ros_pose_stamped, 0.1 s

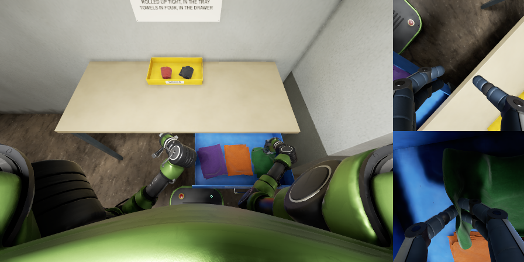R 428 -469 732, 18 0 -98, -98 0 -18, 0, tips 0 -8 145, 12 7 148, -12 9 147. L 350 140 982, 26 22 -94, 72 60 34, 43, tips 0 31 145, 12 -29 147, -12 -30 147. Base. Head 0 63. Camera 95 -1 1644, 45 0 -89, 0 -100 0
right_pose: {position: {x: 0.4276, y: -0.4690, z: 0.7318}, orientation: {x: -0.704, y: 0.704, z: -0.064, w: 0.066}}
right_gripper: {position: 0.0000}
right_thumb: {thumb_x: 0.0000, thumb_y: -0.0082, thumb_z: 0.1454}
right_index: {index_x: 0.0115, index_y: 0.0068, index_z: 0.1476}
right_middle: {middle_x: -0.0115, middle_y: 0.0094, middle_z: 0.1473}
left_pose: {position: {x: 0.3500, y: 0.1401, z: 0.9823}, orientation: {x: 0.416, y: 0.893, z: 0.158, w: 0.072}}
left_gripper: {position: 0.0429}
left_thumb: {thumb_x: 0.0000, thumb_y: 0.0306, thumb_z: 0.1454}
left_index: {index_x: 0.0115, index_y: -0.0293, index_z: 0.1468}
left_middle: {middle_x: -0.0115, middle_y: -0.0296, middle_z: 0.1467}
base: {forward: 0.0000, left: 0.0000, turn_left: 0.000}
head: {pan: 0.000, tilt: 1.100}

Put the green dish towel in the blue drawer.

right_pose: {position: {x: 0.4406, y: -0.4694, z: 0.7220}, orientation: {x: -0.703, y: 0.704, z: -0.073, w: 0.075}}
right_thumb: {thumb_x: 0.0000, thumb_y: 0.0162, thumb_z: 0.1319}
right_index: {index_x: 0.0115, index_y: -0.0135, index_z: 0.1372}
right_middle: {middle_x: -0.0115, middle_y: -0.0109, middle_z: 0.1375}
left_pose: {position: {x: 0.3499, y: 0.1401, z: 0.9823}, orientation: {x: 0.416, y: 0.893, z: 0.158, w: 0.072}}
left_gripper: {position: 0.0431}
left_thumb: {thumb_x: 0.0000, thumb_y: 0.0312, thumb_z: 0.1456}
left_index: {index_x: 0.0115, index_y: -0.0294, index_z: 0.1467}
left_middle: {middle_x: -0.0115, middle_y: -0.0304, middle_z: 0.1464}
head: {pan: 0.001, tilt: 1.099}
